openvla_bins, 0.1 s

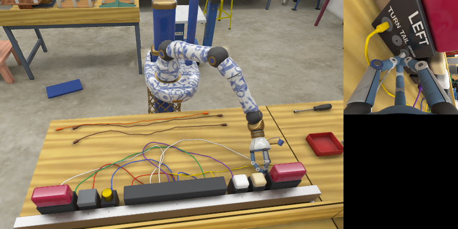R 415 252 1034, 10 97 -22, -82 -5 -57, 0, tips 0 -8 146, 1 2 144, -9 2 146. Base. Camera 962, 2 -70 -72

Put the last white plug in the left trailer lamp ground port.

128 128 128 128 128 128 0 128 124 130 132 130 131 124 130 131 128 128 128
